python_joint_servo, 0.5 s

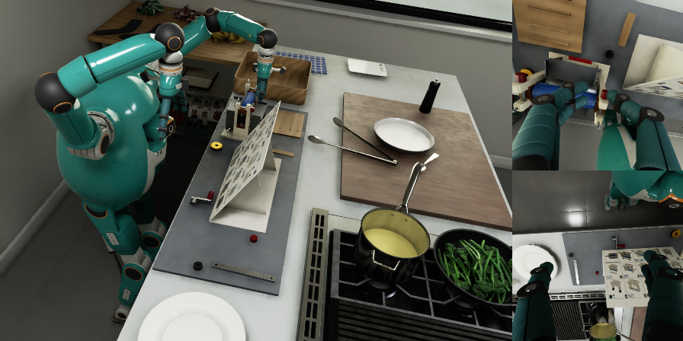R joints 4 143 42 93 -31 108 128, 277 -265 405, 0 0 -100, 0 100 0, 126, tips 0 -75 146, 12 74 147, -12 74 147. L joints 120 77 -94 94 -64 93 -42, 454 288 222, 0 0 -100, 13 -99 0, 26, tips 0 22 146, 12 -21 147, -12 -21 147. Torso joints 485. Base. Camera 623 -1261 1078, -7 78 -62, 98 18 10
right.servo_j([0.068, 2.495, 0.728, 1.627, -0.544, 1.878, 2.226])
right.gripper.move(0.126)
right.move_thumb(0.000, -0.075, 0.146)
right.move_index(0.012, 0.074, 0.147)
right.move_middle(-0.012, 0.074, 0.147)
left.servo_j([2.089, 1.342, -1.646, 1.649, -1.120, 1.627, -0.737])
left.gripper.move(0.026)
left.move_thumb(0.000, 0.022, 0.146)
left.move_index(0.012, -0.021, 0.147)
left.move_middle(-0.012, -0.021, 0.147)
torso.move(0.485)
base.move(0.000, 0.000, 0.000)

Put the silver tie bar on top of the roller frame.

right.servo_j([0.069, 2.494, 0.728, 1.627, -0.544, 1.879, 2.226])
left.servo_j([2.110, 1.317, -1.629, 1.683, -1.101, 1.632, -0.665])
